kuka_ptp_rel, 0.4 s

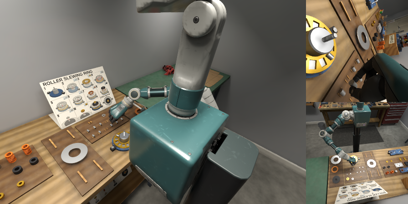R joints 47 58 -66 99 94 -43 -80, 526 -152 81, 42 4 -90, -10 99 0, 3, tips 15 34 125, 16 59 126, 7 44 68, -10 41 60, -22 40 54. Torso joints 819. Base. Camera -78 294 757, 49 -66 -57, -75 -65 11

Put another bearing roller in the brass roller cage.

PTP_REL {A1 -1.27, A2 9.70, A3 -2.17, A4 15.52, A5 -0.13, A6 -0.82, A7 4.53}
GRIP(0.2)
SET_thumb({thumb_x 0.3, thumb_y 1.1, thumb_z -0.8})
SET_index({index_x -0.5, index_y -1.1, index_z -0.7})
